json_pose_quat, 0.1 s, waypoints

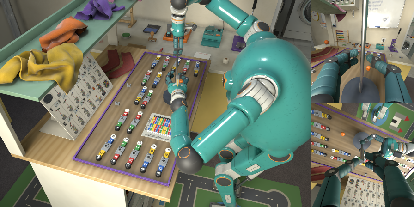R 421 -20 293, 0 0 -100, -40 92 0, 13, tips 0 -16 145, 12 15 147, -12 15 147. L 414 -18 163, 30 -96 0, -96 -30 -1, 18, tips 0 18 145, 12 -17 147, -12 -17 146. Base. Camera 185 1049 930, 23 -72 -66, -95 -30 0
{"right": {"position": [0.421, -0.020, 0.293], "rotation": [0.000, -0.203, 0.979, 0.001], "gripper": 0.013, "thumb": [0.000, -0.016, 0.145], "index": [0.012, 0.015, 0.147], "middle": [-0.012, 0.015, 0.147]}, "left": {"position": [0.414, -0.018, 0.163], "rotation": [0.417, 0.568, -0.423, 0.571], "gripper": 0.018, "thumb": [0.000, 0.018, 0.145], "index": [0.012, -0.017, 0.147], "middle": [-0.012, -0.017, 0.146]}, "base": [0.000, 0.000, 0.000]}

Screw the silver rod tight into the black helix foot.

{"right": {"position": [0.418, -0.017, 0.293], "rotation": [0.000, -0.627, 0.779, 0.002], "gripper": 0.014, "middle": [-0.012, 0.014, 0.146]}, "left": {"rotation": [0.417, 0.567, -0.424, 0.570], "gripper": 0.019, "thumb": [0.000, 0.019, 0.145], "index": [0.012, -0.017, 0.146]}, "base": [0.000, 0.000, 0.001]}
